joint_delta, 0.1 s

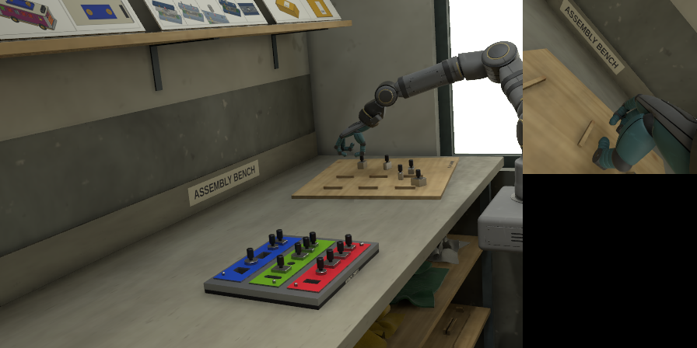R joints 64 52 68 88 -55 34 10, 601 -121 71, 6 2 -100, 100 8 6, 13, tips 14 21 90, 14 58 91, 5 37 62. Torso joints 443. Base. Camera -131 1539 433, 52 -83 -21, -85 -51 -10

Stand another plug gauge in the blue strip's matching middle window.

R503578501359529570378500t500500500i500500500m500500499
